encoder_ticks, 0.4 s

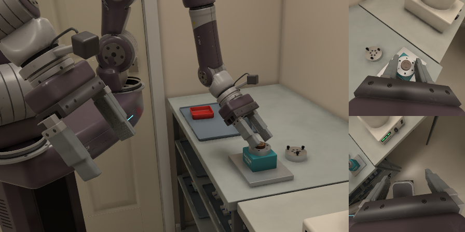R joints 27 -19 8 144 39 30 118, 322 -245 280, 47 11 -87, 8 -99 -8, 94. L joints 23 10 58 105 127 43 8, 447 223 91, 68 -30 -67, -40 -92 1, 44. Torso joints 699. Base. Camera 601 -594 503, -41 83 -38, 91 41 -7
2358,1833,2142,3683,2494,2386,3388,94,2311,2159,2712,3237,3497,2537,2142,44,699,0,0,2048

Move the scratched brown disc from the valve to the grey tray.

2358,1833,2142,3683,2494,2386,3388,94,2310,2161,2719,3234,3507,2539,2136,44,699,0,0,2048
